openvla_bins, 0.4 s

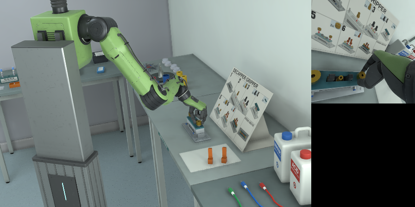R 208 86 2029, 8 92 39, 96 4 -29, 12, tips 16 27 124, 15 63 126, 7 45 63, -10 43 56. Base. Camera 979, -10 -91 -39

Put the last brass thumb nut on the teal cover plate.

128 128 128 128 128 128 64 127 116 129 127 140 129 128 127 131 128 126 130 128 128 128
